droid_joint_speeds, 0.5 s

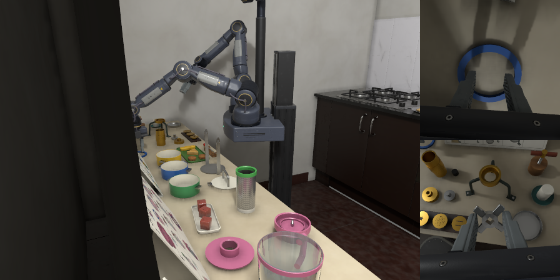R joints -20 1 -36 124 31 29 99, 431 -242 257, 53 37 -76, 57 -82 0, 33. L joints -12 73 -42 55 23 58 103, 633 235 28, 0 0 -100, -89 -46 0, 38. Torso joints 513. Base. Camera 209 1755 572, 3 -95 -31, -100 -2 -3

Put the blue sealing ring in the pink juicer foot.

[0.00, 0.00, 0.00, 0.00, 0.00, 0.00, 0.00, 0.76, 0.03, 0.03, 0.02, 0.02, 0.01, -0.07, -0.02, 0.48, 0.000, 0.000, 0.000, 0.000]
